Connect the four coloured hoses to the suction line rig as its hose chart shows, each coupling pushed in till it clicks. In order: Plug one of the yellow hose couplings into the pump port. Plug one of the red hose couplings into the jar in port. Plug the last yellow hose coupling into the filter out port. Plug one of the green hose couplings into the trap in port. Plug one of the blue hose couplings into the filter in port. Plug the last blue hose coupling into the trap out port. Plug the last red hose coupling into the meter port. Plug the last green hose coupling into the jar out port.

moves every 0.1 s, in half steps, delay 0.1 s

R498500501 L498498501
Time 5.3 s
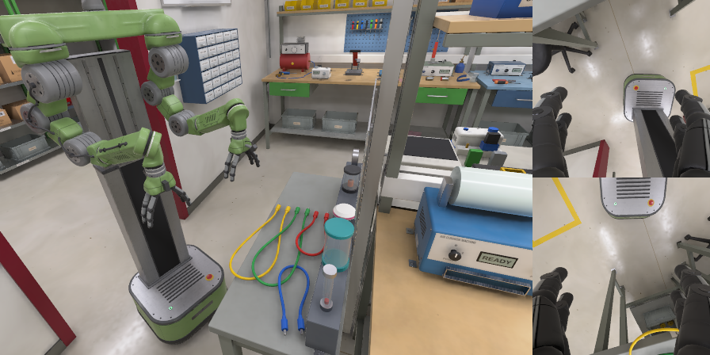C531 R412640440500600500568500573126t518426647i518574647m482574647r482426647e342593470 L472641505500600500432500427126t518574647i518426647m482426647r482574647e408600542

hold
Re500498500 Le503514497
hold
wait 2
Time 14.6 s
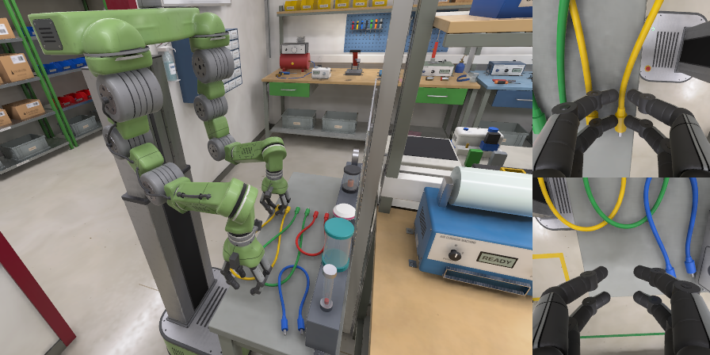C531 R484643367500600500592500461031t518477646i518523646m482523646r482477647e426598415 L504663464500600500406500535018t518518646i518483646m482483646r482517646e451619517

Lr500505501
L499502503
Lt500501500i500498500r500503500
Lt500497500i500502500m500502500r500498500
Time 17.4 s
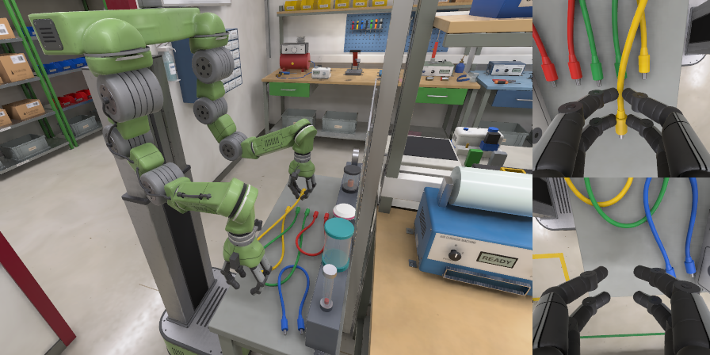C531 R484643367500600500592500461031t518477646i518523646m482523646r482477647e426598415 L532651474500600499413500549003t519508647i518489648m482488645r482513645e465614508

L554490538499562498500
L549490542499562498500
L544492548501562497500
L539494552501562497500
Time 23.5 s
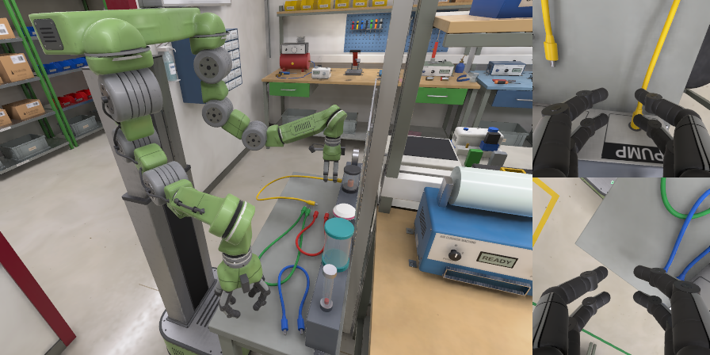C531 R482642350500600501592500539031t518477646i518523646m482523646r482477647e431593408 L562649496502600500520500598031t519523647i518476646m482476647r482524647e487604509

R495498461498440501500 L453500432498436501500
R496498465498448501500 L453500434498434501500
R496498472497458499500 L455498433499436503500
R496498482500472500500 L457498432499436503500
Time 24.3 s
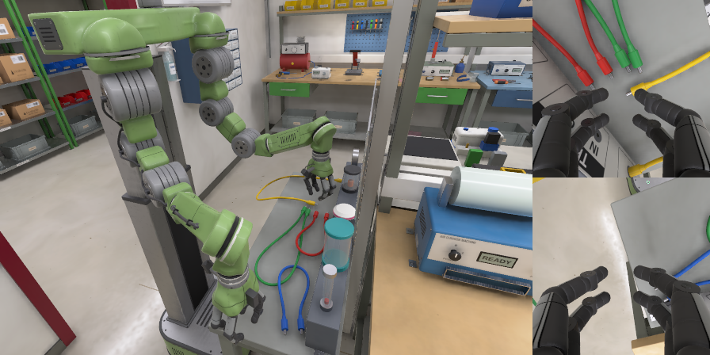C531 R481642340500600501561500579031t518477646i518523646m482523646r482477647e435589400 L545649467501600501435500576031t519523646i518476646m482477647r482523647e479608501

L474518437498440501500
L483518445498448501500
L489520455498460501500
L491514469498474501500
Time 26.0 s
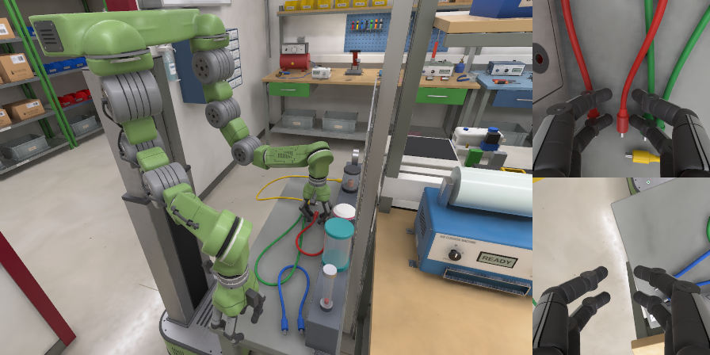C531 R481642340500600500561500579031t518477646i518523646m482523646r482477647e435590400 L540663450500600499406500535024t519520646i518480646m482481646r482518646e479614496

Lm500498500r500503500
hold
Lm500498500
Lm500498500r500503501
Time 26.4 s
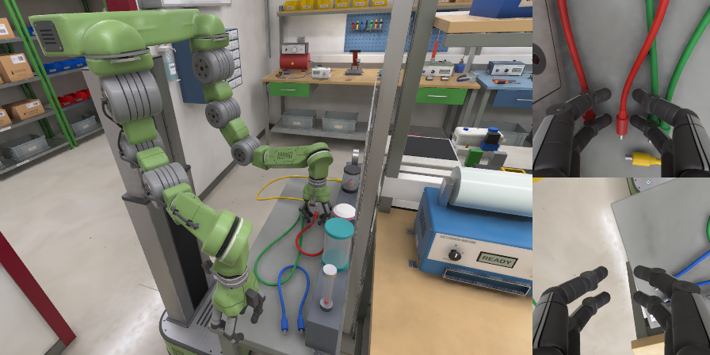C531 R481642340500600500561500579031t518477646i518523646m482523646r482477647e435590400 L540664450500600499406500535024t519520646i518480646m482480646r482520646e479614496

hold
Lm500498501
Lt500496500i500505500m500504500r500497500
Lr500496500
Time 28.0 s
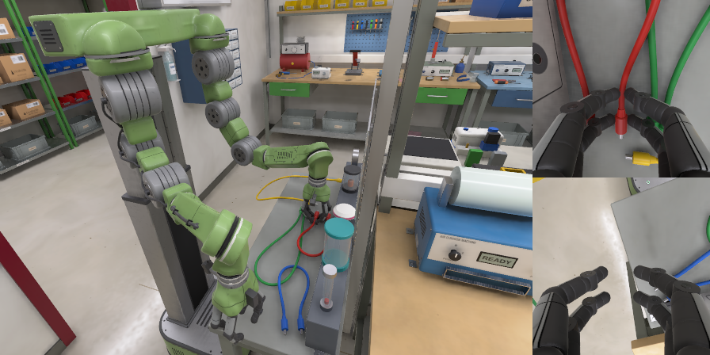C531 R481642340500600500561500579031t518477646i518523646m482523646r482477647e435590400 L540663450500600499406501535003t519510647i518491648m482487646r482514646e479614496

L497498503t499460469i500552451m500549459r500450459
L496488501r500451460
L495470493
L491448482
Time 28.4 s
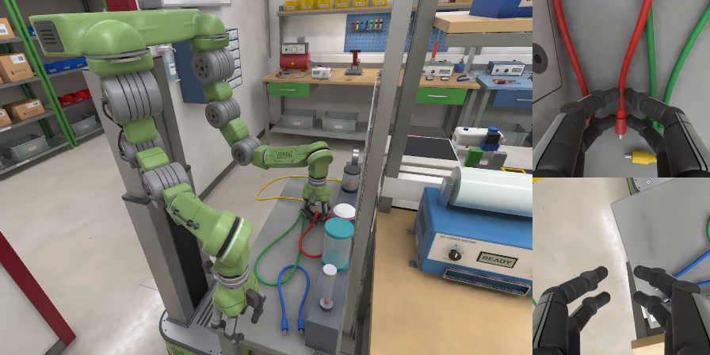C531 R481642340500600500561500579031t518477646i518523646m482523646r482477647e435590400 L540662450500600499406500535002t519509647i518491647m482488645r482513645e479614496

L482440462500504500500
L472444438500514500500
L467460429500528500500
L468476433500542500500
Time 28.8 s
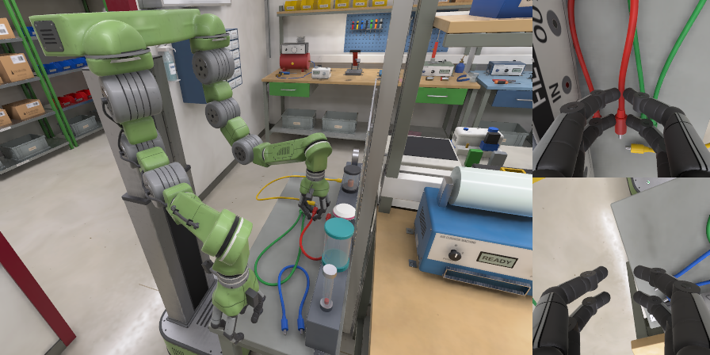C531 R481642340500600500561500579031t518477646i518523646m482523646r482477647e435590400 L536651441500600499409501542002t519509647i518491647m482488645r482513645e480611491

L471490440500552500500
L472494444500558500500
L473498446498558501500
L473498446498558501500
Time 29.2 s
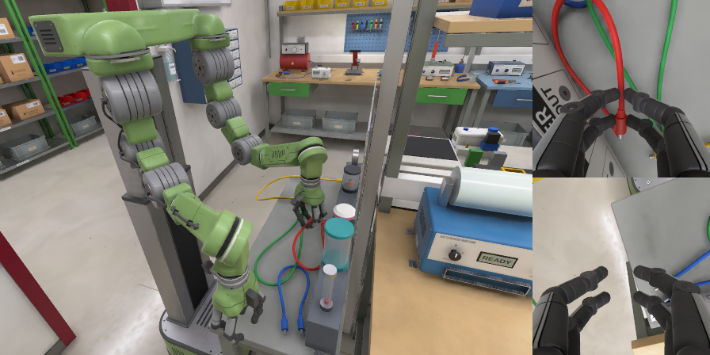C531 R481642340500600500561500579031t518477646i518523646m482523646r482477647e435590400 L529649426500600500434500575002t519509647i518491647m482488645r482513645e481607483

L473498446498556501500t499461470
L473498446500556500500
L473500446498558501500
L471502447498558501500
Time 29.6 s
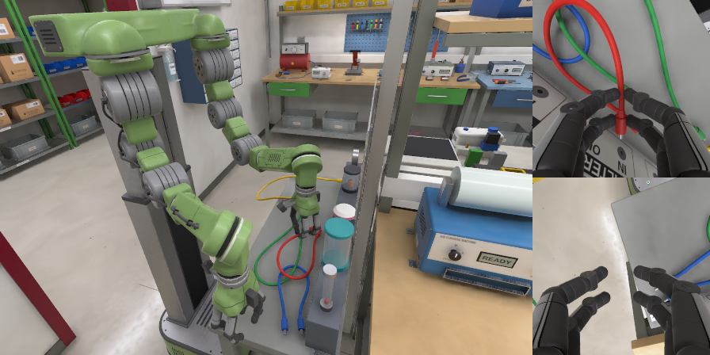C531 R481642340500600500561500579031t518477646i518523646m482523646r482477647e435590400 L525649416500600500464500593002t519509647i518491647m482488645r482513645e481605478

L471504447498556501500
L473508448500556500500
L476514451499554498500
L478518457497550499500
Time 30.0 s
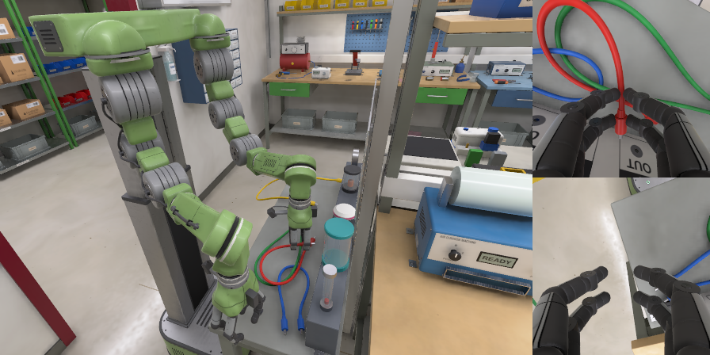C531 R481642340500600500561500579031t518477646i518523646m482523646r482477647e435590400 L519651405499600501504499600002t519509647i518491647m482488645r482513645e481601471

L487520464498542501500
L500516468498532501500
L509512478498522501500
L512506487498512501500
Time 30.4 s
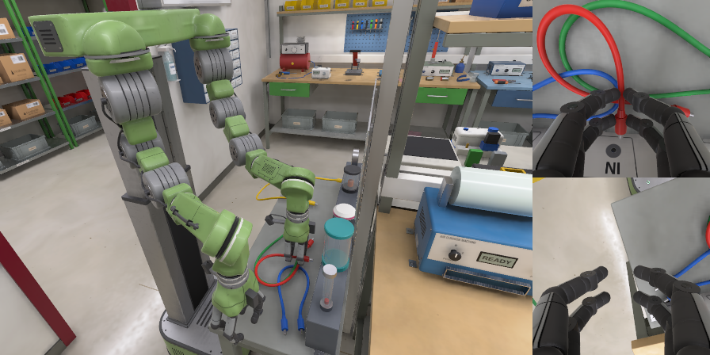C531 R481642340500600500561500579031t518477646i518523646m482523646r482477647e435590401 L518655397499600500532500595002t519509647i518491647m482488645r482513645e481598465

L511502494
hold
L501498502499500498500
L499498504
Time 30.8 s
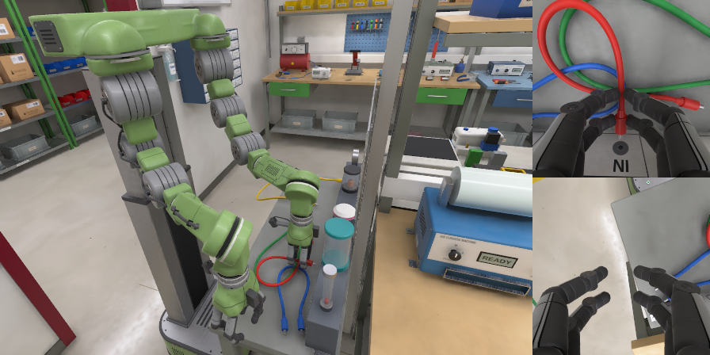C531 R481642340500600500561500579031t518477646i518523646m482523646r482477647e435590401 L520656395499600500535500594002t519509647i518491647m482488645r482513645e483596463

hold
L501498502
L506498500
L512496498
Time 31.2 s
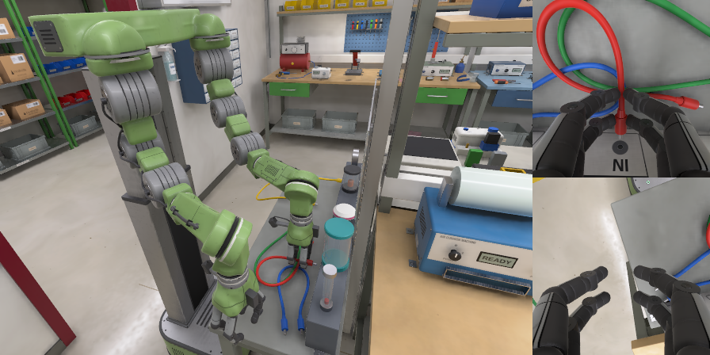C531 R481642340500600500561500579031t518477646i518523646m482523646r482477647e435590401 L520656395500600500535500594002t519509647i518491647m482488645r482513645e483596463

L514496497
L512496498
L512498498
L514498497
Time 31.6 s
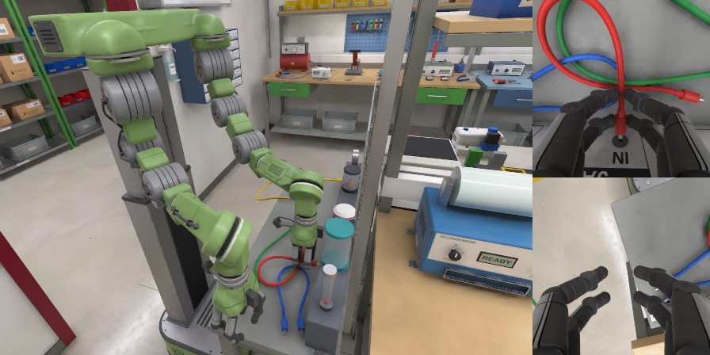C531 R481642340500600500561500579031t518477646i518523646m482523646r482477647e435590401 L523656394499600500535500594002t519509647i518491647m482488645r482513645e484594461

L514498497
L510498499
Lm500548460
hold
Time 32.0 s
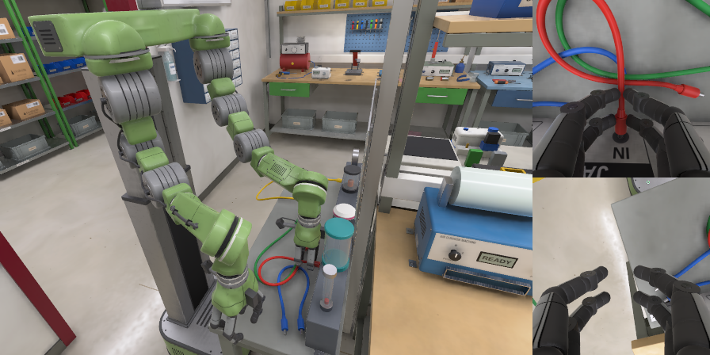C531 R481642340500600500561500579031t518477646i518523646m482523646r482477647e435590401 L525656393499600500535500594002t519509647i518491647m482488645r482513645e486593460

hold
L512498498
L518496496
L522494496
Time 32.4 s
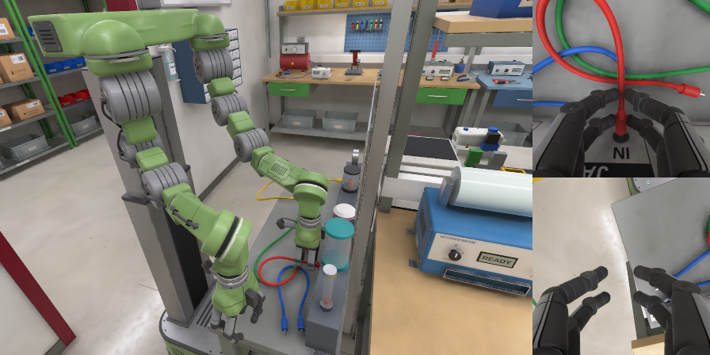C531 R481642340500600500561500579031t518477646i518523646m482523646r482477647e435590400 L525656393499600500535500594002t519509647i518491647m482488645r482513645e486592459

L522494496
L525494493
L529494492
L530494494
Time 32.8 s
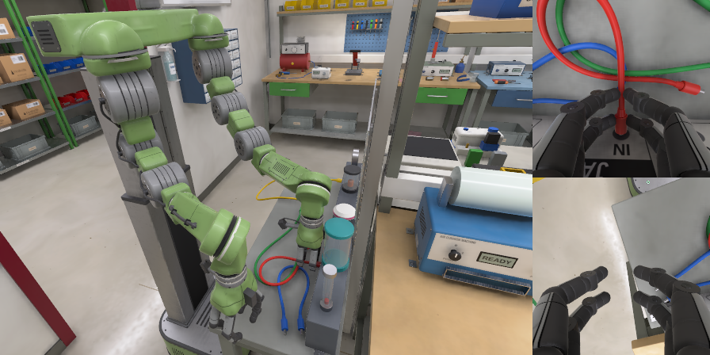C531 R480642340500600500561500579031t518477646i518523646m482523646r482477647e435590400 L526656393498600501535500594002t519509647i518491647m482488645r482513645e488590458

hold
hold
hold
L512496498
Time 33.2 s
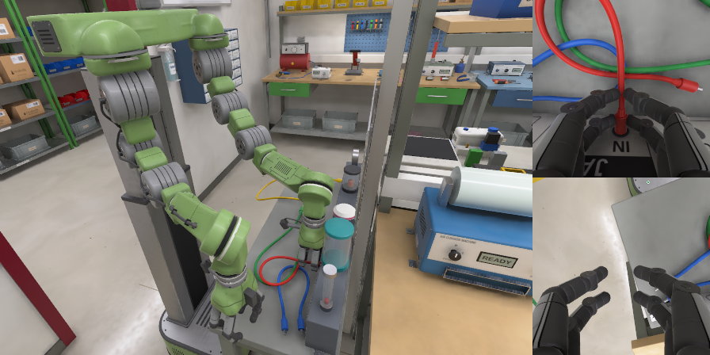C531 R481642340500600500561500579031t518477646i518523646m482523646r482477647e435590400 L527656392498600501535500594002t519509647i518491647m482488645r482513645e489589457

L503496501
L499496503
L495498504
hold
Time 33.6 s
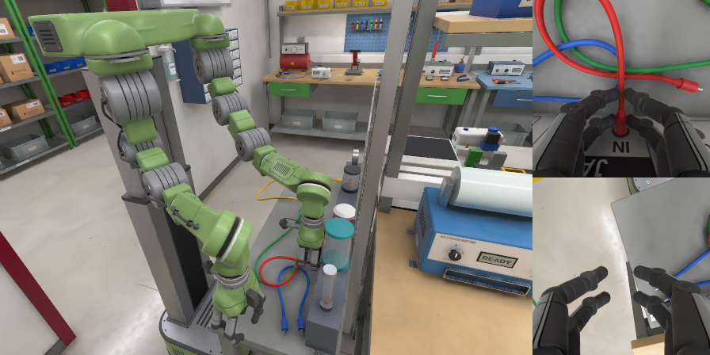C531 R482642340500600501561500579031t518477646i518523646m482523646r482477647e435590400 L527656392499600500535500594002t519509647i518491647m482488645r482513645e488591459

hold
Lt499461471i500551453m500548461r500452461
L499498503t499471480i500541468m500538474r500462474
Lt499494494i500513490m500513493r500487493
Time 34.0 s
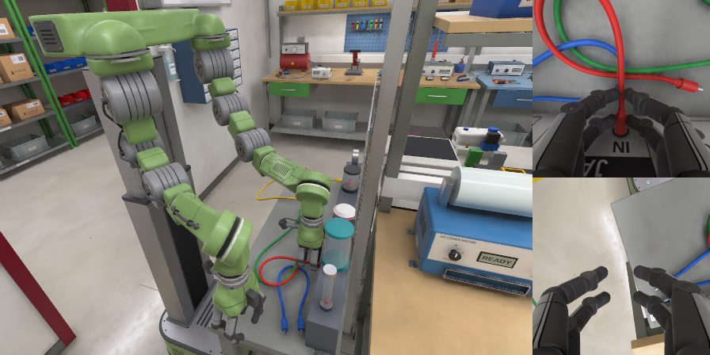C531 R482642340500600500561500579031t518477646i518523646m482523646r482477647e435590401 L527656392500600500535500594002t519509647i518491647m482488645r482513645e487592459

L499496504t499512500i500489499m500492501r500508501
L496486506t499514500i500484500m500489501r500511501
L491476512t500515501i500482501m500488501r500511501
L492466532t500506501i500491501m500493501r500506501
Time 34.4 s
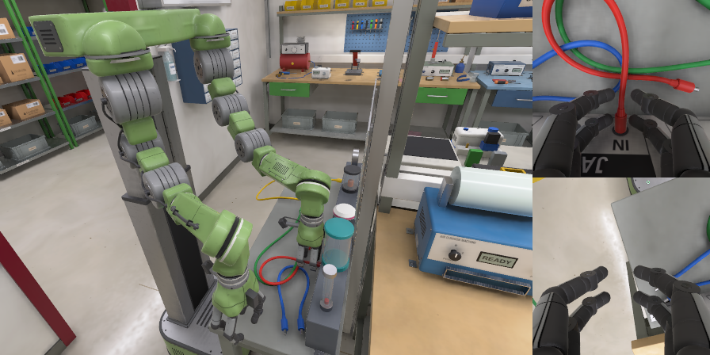C531 R481642340500600501561500579031t518477646i518523646m482523646r482477647e435590401 L526653393500600500535500594029t518523646i518478646m482478646r482522646e486592460

L497464558t500500501i500498500m500498500
L505474587t500498500m500501500r500499500
L510490607r500499500
L513498616i500501500
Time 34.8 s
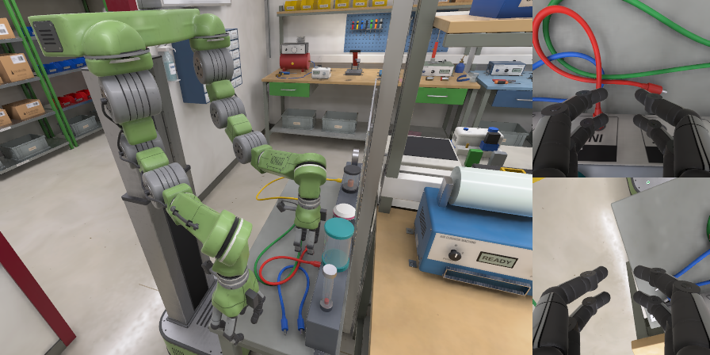C531 R481642340500600501561500579031t518477646i518523646m482523646r482477647e435590401 L527648408500600499535501594031t518523647i518476646m482476647r482524646e483600472

L514500618
L513500616
L513500616
L513500616
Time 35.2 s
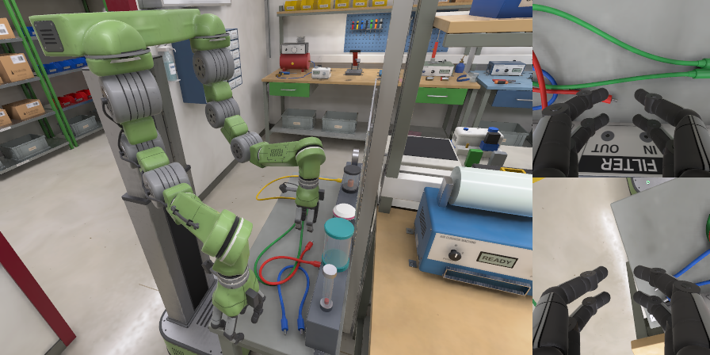C531 R481642340500600501561500579031t518477646i518523646m482523646r482477647e435590400 L529648429500600499535501594031t518523647i518476646m482477647r482523646e480605483

L514500618
L514502618
L514504618
L512510614
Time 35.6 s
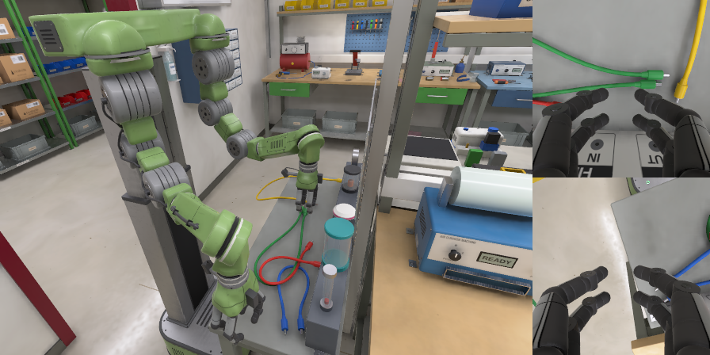C531 R481642340500600501561500579031t518477646i518523646m482523646r482477647e435590400 L532648455500600499535501594031t518523647i518477646m482477647r482523646e473608500

L512518606502502499500
L510524590
L508528571502500499500
L506522547
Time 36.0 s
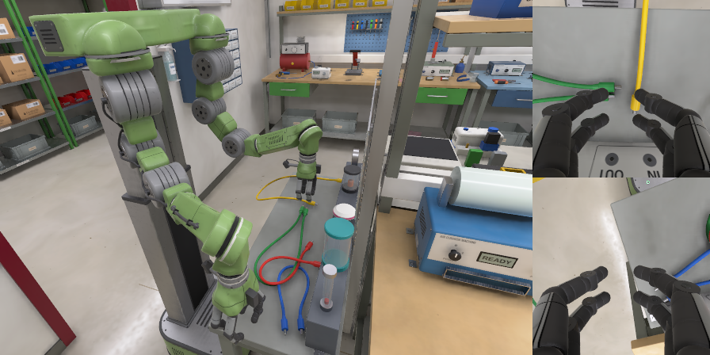C531 R481642340500600500561500579031t518477646i518523646m482523646r482477647e435590400 L535652472500600499536501593031t518523647i518477646m482477647r482523646e469610506

L502514529
L501506515
hold
hold
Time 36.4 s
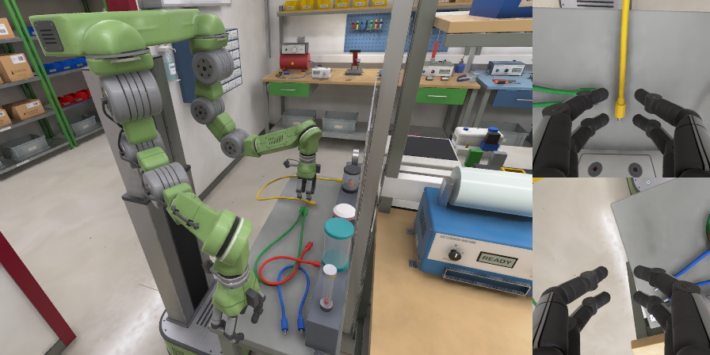C531 R481642340500600500561500579031t518477646i518523646m482523646r482477647e435590400 L535655477500600500535500593031t518523647i518477646m482477647r482523646e467611508

hold
L496512499500502500500t500499500i500501500m500501500r500499500
L496524499500504500500t500491497i500512496m500513496r500487496
L496536501t500498500i500502500m500502500r500498500
L498538501500502500500t500493498i500509497m500510497r500490497
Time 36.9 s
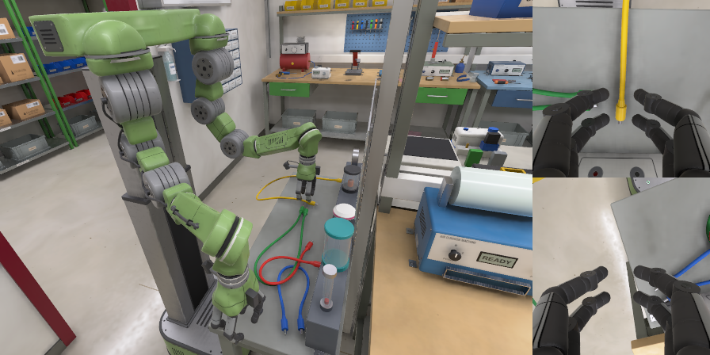C531 R481642340500600500561500579031t518477646i518523646m482523646r482477647e435590400 L535658477500600500537500593020t518518645i518482645m482483645r482517645e466613508

L496532501t500503502i500497502m500496502r500504502
L498518501i500497502
L496508501
L499502503t500501500
